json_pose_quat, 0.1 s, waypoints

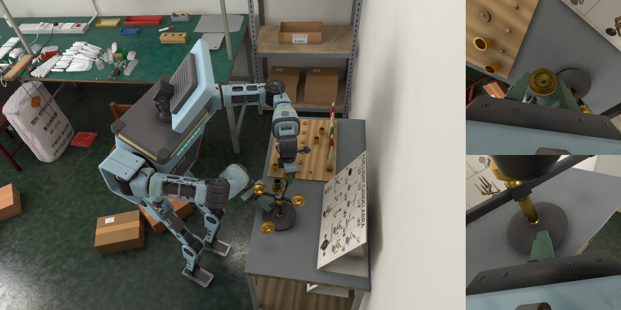R 463 49 32, 81 -24 -53, -29 -96 -1, 0. L 506 184 132, 0 1 -100, 57 -82 0, 53. Base. Camera 950 -772 1445, -41 54 -73, 86 49 -12
{"right": {"position": [0.463, 0.049, 0.032], "rotation": [0.066, 0.866, -0.129, 0.478], "gripper": 0.000}, "left": {"position": [0.506, 0.184, 0.132], "rotation": [0.003, -0.955, -0.297, -0.001], "gripper": 0.053}, "base": [0.000, 0.000, 0.000]}

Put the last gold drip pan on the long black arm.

{"right": {"position": [0.463, 0.049, 0.031], "rotation": [0.066, 0.867, -0.129, 0.476]}, "left": {"position": [0.506, 0.184, 0.122], "rotation": [-0.005, -0.954, -0.299, 0.002], "gripper": 0.042}}
